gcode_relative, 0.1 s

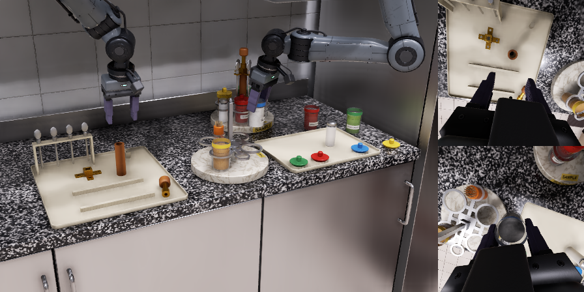R 268 -61 1007, 23 13 -97, 50 -87 0, 52. L 252 375 1041, 21 0 -98, 0 -100 0, 59. Base. Camera -1056 720 1522, 83 -41 -39, -44 -90 1

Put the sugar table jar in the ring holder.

T1 G91 G1 X-2.4 Y12.3 Z-0.1 A0.0 B0.0 C7.0 S42.6
